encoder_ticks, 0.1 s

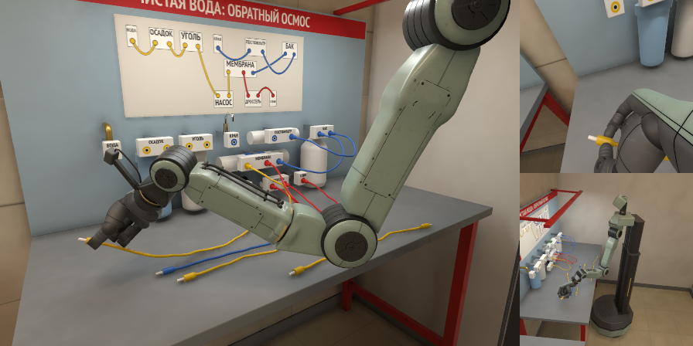R joints -40 16 103 -16 -76 95, 605 395 96, 27 69 -67, 78 -56 -27, 1, tips 22 40 128, 25 67 130, 8 54 76, -13 52 68. Torso joints 605. Base. Camera -41 609 396, 64 -73 -24, -76 -65 -1
1596,2227,3221,1860,1184,3127,1,22,40,128,25,67,130,8,54,76,-13,52,68,605,0,0,2048

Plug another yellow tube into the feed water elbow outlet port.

1633,2297,3184,1883,1093,3242,1,24,52,123,27,56,123,8,54,76,-13,52,68,605,0,0,2048
